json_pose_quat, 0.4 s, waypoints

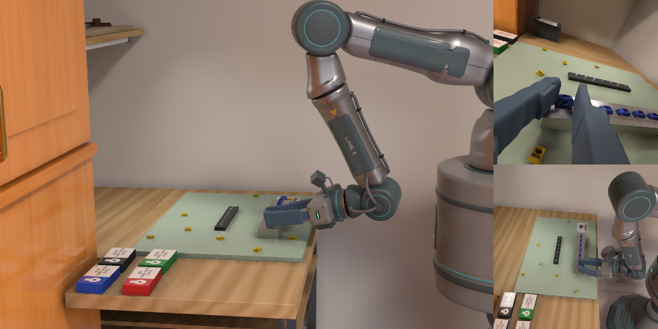R 500 150 56, 97 10 -23, 11 -99 4, 22. Base. Camera -243 1725 536, 44 -87 -21, -89 -45 -1
{"arm": {"position": [0.500, 0.150, 0.056], "rotation": [0.021, -0.781, -0.055, -0.622], "gripper": 0.022}, "base": [0.000, 0.000, 0.000]}

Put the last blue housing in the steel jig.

{"arm": {"position": [0.501, 0.150, 0.055], "rotation": [0.025, -0.778, -0.053, -0.625], "gripper": 0.018}}
